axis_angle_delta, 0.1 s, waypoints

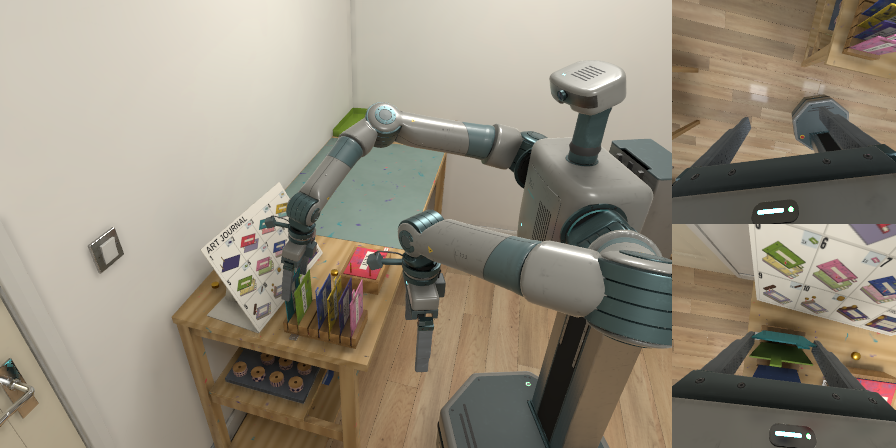R 756 -50 144, 18 -6 -98, -33 -94 0, 107. L 473 312 289, 0 0 -100, 0 -100 0, 128. Base. Camera 612 986 1013, 1 -84 -55, -100 1 -4

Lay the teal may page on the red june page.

right position: 0.0 0.0 2.0; rotation: 0.98 0.07 -0.17 0.5; gripper: 9.5
left position: 0.0 0.0 0.0; rotation: 0.57 -0.82 -0.09 0.1
base: 0.0 0.0 0.0
